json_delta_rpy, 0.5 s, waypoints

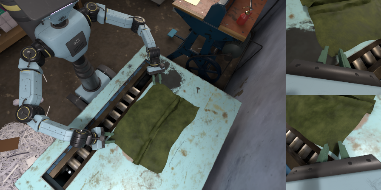R 628 -316 872, 47 47 -75, 72 -69 1, 32. L 638 160 872, 53 -42 -74, -62 -78 0, 32. Camera 814 -338 1803, -20 35 -91, 81 58 5

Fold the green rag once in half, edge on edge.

{"right": {"position": {"x": 0.1, "y": 6.6, "z": -12.4}, "rotation": {"roll": 0.0, "pitch": 0.2, "yaw": 0.4}, "grip": 0.24}, "left": {"position": {"x": 0.0, "y": -6.4, "z": -11.5}, "rotation": {"roll": 0.0, "pitch": 0.0, "yaw": 0.1}, "grip": 0.25}}
